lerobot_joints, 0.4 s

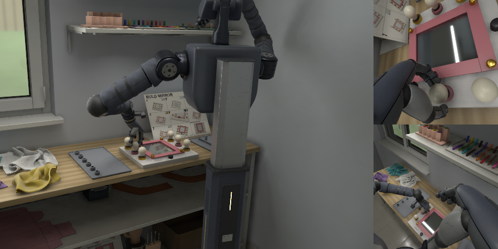R joints 104 28 -33 113 -68 97 -109, 287 -28 1459, -33 38 -87, 76 65 0, 96, tips 15 -12 123, 21 106 124, 4 106 125, -13 107 122, -28 104 102. L joints 14 58 -39 105 61 -57 -19, 415 291 838, -15 18 -97, -62 75 24, 43, tips 15 -18 124, 24 -76 126, 6 -75 125, -10 -40 65, -22 -39 59. Torso joints 799. Base. Camera -1414 618 1503, 91 -30 -28, -30 -95 5
{"right_j1.pos": 103.5, "right_j2.pos": 27.7, "right_j3.pos": -32.9, "right_j4.pos": 113.1, "right_j5.pos": -67.6, "right_j6.pos": 97.2, "right_j7.pos": -109.2, "right_grip.pos": 100, "right_thumb_x.pos": 15.0, "right_thumb_y.pos": -12.1, "right_thumb_z.pos": 123.1, "right_index_x.pos": 21.1, "right_index_y.pos": 105.7, "right_index_z.pos": 124.2, "right_middle_x.pos": 4.0, "right_middle_y.pos": 106.3, "right_middle_z.pos": 125.3, "right_ring_x.pos": -12.5, "right_ring_y.pos": 106.7, "right_ring_z.pos": 121.6, "right_little_x.pos": -28.2, "right_little_y.pos": 104.4, "right_little_z.pos": 102.2, "left_j1.pos": 14.2, "left_j2.pos": 57.5, "left_j3.pos": -39.4, "left_j4.pos": 104.8, "left_j5.pos": 60.9, "left_j6.pos": -57.3, "left_j7.pos": -19.4, "left_grip.pos": 45, "left_thumb_x.pos": 15.5, "left_thumb_y.pos": -17.7, "left_thumb_z.pos": 124.4, "left_index_x.pos": 23.9, "left_index_y.pos": -75.7, "left_index_z.pos": 125.7, "left_middle_x.pos": 6.5, "left_middle_y.pos": -75.3, "left_middle_z.pos": 125.4, "left_ring_x.pos": -10.0, "left_ring_y.pos": -39.9, "left_ring_z.pos": 65.2, "left_little_x.pos": -21.7, "left_little_y.pos": -39.1, "left_little_z.pos": 59.4, "t1.pos": 799.4, "forward.pos": 0.0, "left.pos": 0.0, "turn_left.pos": 0.0}

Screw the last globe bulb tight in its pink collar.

{"right_j1.pos": 103.5, "right_j2.pos": 27.7, "right_j3.pos": -32.9, "right_j4.pos": 113.1, "right_j5.pos": -67.7, "right_j6.pos": 97.2, "right_j7.pos": -109.2, "right_grip.pos": 100, "right_thumb_x.pos": 14.9, "right_thumb_y.pos": -12.0, "right_thumb_z.pos": 123.1, "right_index_x.pos": 21.1, "right_index_y.pos": 105.6, "right_index_z.pos": 124.3, "right_middle_x.pos": 3.9, "right_middle_y.pos": 106.3, "right_middle_z.pos": 125.3, "right_ring_x.pos": -12.6, "right_ring_y.pos": 106.7, "right_ring_z.pos": 121.6, "right_little_x.pos": -28.2, "right_little_y.pos": 104.3, "right_little_z.pos": 102.2, "left_j1.pos": 5.2, "left_j2.pos": 52.5, "left_j3.pos": -31.5, "left_j4.pos": 111.5, "left_j5.pos": 33.9, "left_j6.pos": -65.1, "left_j7.pos": 33.3, "left_grip.pos": 31, "left_thumb_x.pos": 15.1, "left_thumb_y.pos": -24.8, "left_thumb_z.pos": 124.0, "left_index_x.pos": 23.9, "left_index_y.pos": -68.5, "left_index_z.pos": 125.2, "left_middle_x.pos": 6.5, "left_middle_y.pos": -68.9, "left_middle_z.pos": 124.9, "left_ring_x.pos": -10.0, "left_ring_y.pos": -39.9, "left_ring_z.pos": 65.9, "left_little_x.pos": -21.3, "left_little_y.pos": -39.3, "left_little_z.pos": 58.9, "t1.pos": 799.4, "forward.pos": 0.0, "left.pos": 0.0, "turn_left.pos": 0.0}
